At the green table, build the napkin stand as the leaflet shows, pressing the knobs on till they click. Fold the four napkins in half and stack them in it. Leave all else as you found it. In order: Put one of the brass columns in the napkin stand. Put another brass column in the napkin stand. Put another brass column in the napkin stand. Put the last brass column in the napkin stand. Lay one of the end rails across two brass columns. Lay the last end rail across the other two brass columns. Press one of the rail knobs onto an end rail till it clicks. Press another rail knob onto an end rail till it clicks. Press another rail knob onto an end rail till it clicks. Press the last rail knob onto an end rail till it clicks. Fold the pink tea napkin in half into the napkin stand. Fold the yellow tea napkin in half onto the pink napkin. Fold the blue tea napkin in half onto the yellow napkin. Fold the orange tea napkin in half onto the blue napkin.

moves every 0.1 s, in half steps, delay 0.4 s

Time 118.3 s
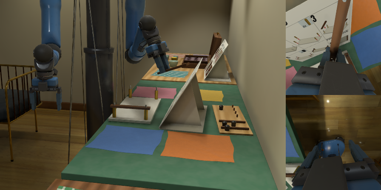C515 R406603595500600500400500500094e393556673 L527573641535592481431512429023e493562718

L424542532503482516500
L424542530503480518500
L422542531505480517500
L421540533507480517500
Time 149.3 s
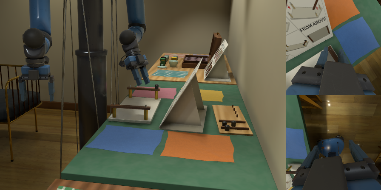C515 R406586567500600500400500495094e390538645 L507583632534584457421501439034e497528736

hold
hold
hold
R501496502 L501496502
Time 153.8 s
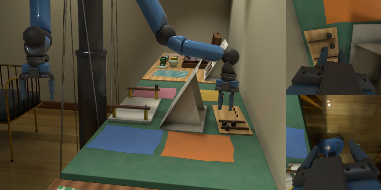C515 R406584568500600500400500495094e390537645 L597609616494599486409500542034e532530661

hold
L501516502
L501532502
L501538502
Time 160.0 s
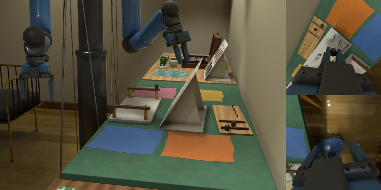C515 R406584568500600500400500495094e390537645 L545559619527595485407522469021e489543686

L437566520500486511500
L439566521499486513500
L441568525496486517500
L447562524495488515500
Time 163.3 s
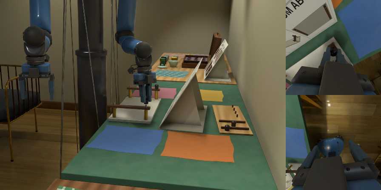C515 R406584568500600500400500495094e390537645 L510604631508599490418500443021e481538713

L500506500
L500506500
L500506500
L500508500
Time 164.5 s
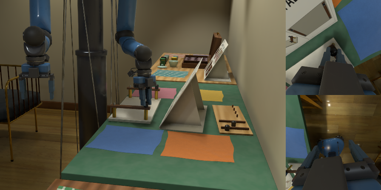C515 R406584568500600500400500495094e390537645 L510608631508599490418500443021e481538713

hold
L500502500
hold
L500504500
L500506500
L500508500
hold
L500510500
L500512500
hold
L500514500
L500516500
L500518500
hold
L500520500
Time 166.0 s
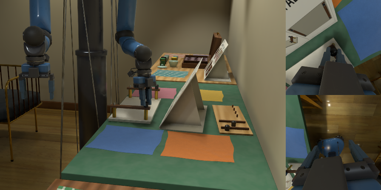C515 R406584568500600500400500495094e390537645 L510608631508599489418500443021e481538713

L500522500
L499524498
hold
L501524497
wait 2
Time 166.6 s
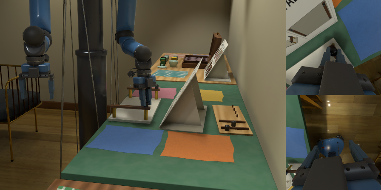C515 R406584568500600500400500495094e390537645 L510608631508599489418501443021e481538712

L499520498
L499516498
L499512498
L499508498
L499504498
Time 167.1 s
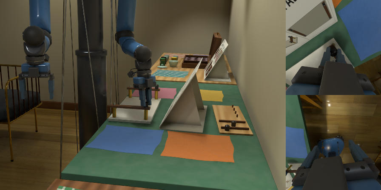C515 R406584568500600500400500495094e390537645 L510608631508599489418501443021e481538712

L499500498
hold
hold
hold
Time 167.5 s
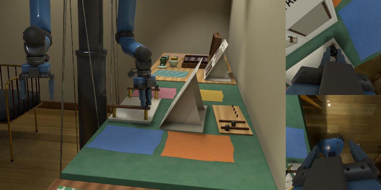C515 R406584568500600500400500495094e390537645 L510608631508599490418501443021e481538713

hold
hold
L499496498
hold
L499494498
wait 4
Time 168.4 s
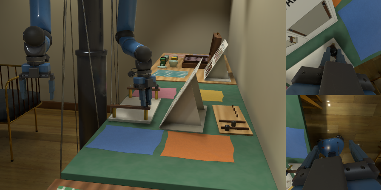C515 R406584568500600500400500495094e390537645 L510608631507599490418501443021e481538713

L500500500
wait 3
L500500500500500500515
hold
hold
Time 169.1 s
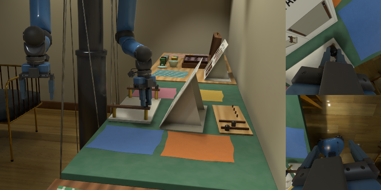C515 R406584568500600500400500495094e390537645 L510608631508599490418500443021e481538712

hold
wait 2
L498496501
L500490500
L500476500
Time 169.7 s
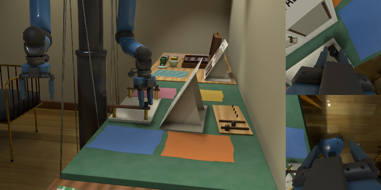C515 R406584568500600500400500495094e390537645 L510608631508599490418500443036e481538712

L500456500
L500438500
L502430499
L504438498
L502466499
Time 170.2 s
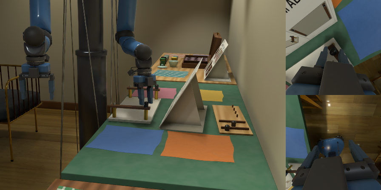C515 R406584568500600500400500495094e390537645 L510604631508599490418500443036e481538713

hold
hold
hold
hold
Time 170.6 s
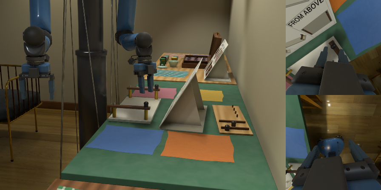C515 R406584568500600500400500495094e390537645 L510590631508599490418500443036e481538713

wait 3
R500502500 L500504500
R500514500e500514500 L500516500e498514501
R500528500e500530500 L500528500e498530501
R500534500e500538500 L500534500e498538501
R500528500e500532500 L500528500e498532501
R500514500e500518500 L500514500e498518501
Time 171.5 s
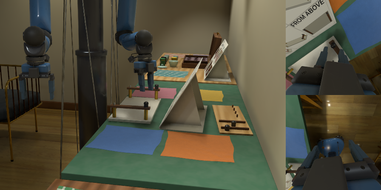C515 R406584568500600500400500495094e390538645 L510591631508599490418500443036e481539713

hold
hold
hold
hold
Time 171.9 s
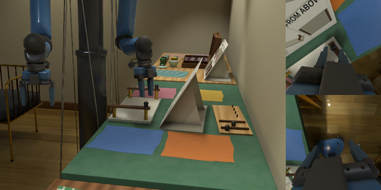C515 R406591568500600500400500495094e390545645 L510598631508599490418500443036e481546713

L515484494500502496500
L529464486501504491500
L542444480501506487500
L551432476500506485500
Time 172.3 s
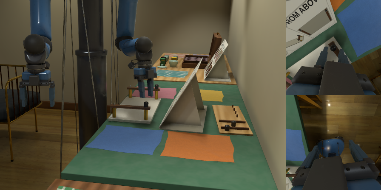C515 R406591568500600500400500495094e390544645 L510598631508599490418500443036e481546713

L557430476500506485500
R500500500 L562430476498508486500
L563430480496510486500
L565432484496510486500
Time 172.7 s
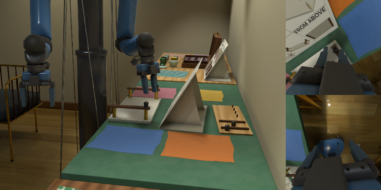C515 R406591568500600500400500495094e390544645 L517588628515598489416507446036e482548706

L567434485495510487500
L570436486493510488500
L573440487492510490500
L574444486492512492500
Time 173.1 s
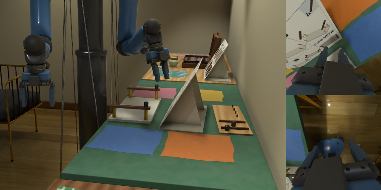C515 R406591568500600500400500495094e390544645 L531573623524596486414515452036e485550694

L580450488492512492500
L584460488493512494500
L587472489495514498500
L588484491497514499500
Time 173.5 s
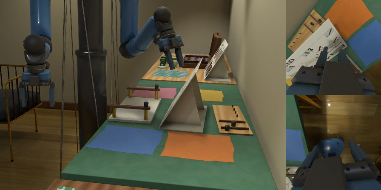C515 R406591568500600500400500495094e390544645 L547559619530593478411519458036e491551682

L586504492501516502500
L582524494504518505500
L572546500506516508500
L562562502508516508500
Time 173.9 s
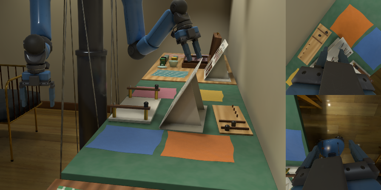C515 R406591568500600500400500495094e390544645 L565551617530591471408519467036e504549673

L551574502509516507500
L545578503510514509500
L543582504510514509500
L541582504511514506500
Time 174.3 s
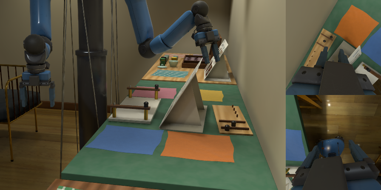C515 R406591568500600500400500495094e390544645 L583558616521593471403515479036e514547669

L537584506511514506500
L537586506512514508500
L537586506511514506500
L535584505509514507500
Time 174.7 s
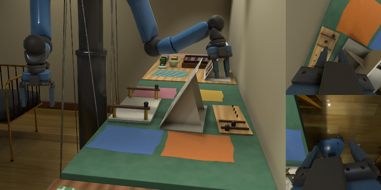C515 R406591568500600500400500495094e390544645 L593576617512596476401510492036e521544667

L528578505509512505500
L526568504508510503500
L519554505508508503500
L514536503505506502500
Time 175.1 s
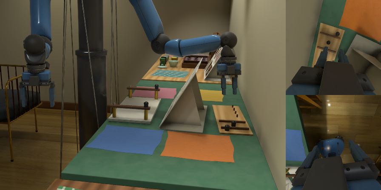C515 R406591568500600500400500495094e390544645 L602595618504599483400504504036e530539663

L505518502
hold
hold
hold
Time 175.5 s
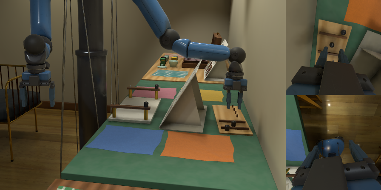C515 R406591568500600500400500495094e390544645 L607609619499599489401500512036e539533660

L502512499
L502524499
L502528499
L502528499
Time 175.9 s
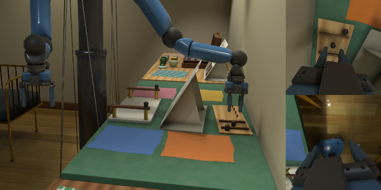C515 R406591568500600500400500495094e390544645 L608610619499599489401500512036e539533660

L500526500
L498524501
L500514500
hold
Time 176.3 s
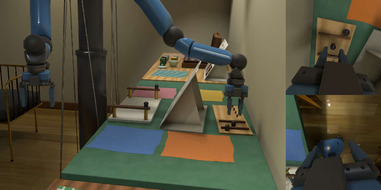C515 R406591568500600500400500495094e390544645 L608615619499599489401500512036e541531658

L500500500
hold
L500500500
L500504500
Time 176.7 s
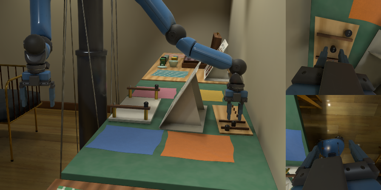C515 R406591568500600500400500495094e390544645 L608620619499599489401500512036e543529657

L498508501
L500510500
L500510500502500499500
L500510500
L500510500
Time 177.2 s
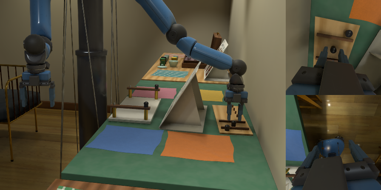C515 R406591568500600500400500495094e390544645 L608621619499599489401500512036e544529657

L498510501
L500510500
L500510500
hold
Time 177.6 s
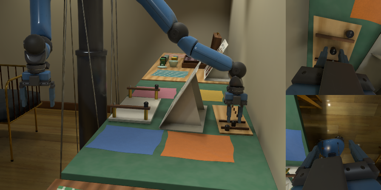C515 R406591568500600500400500495094e390544645 L608623619499600490401500512036e546527656

hold
hold
hold
L500500500500500500464
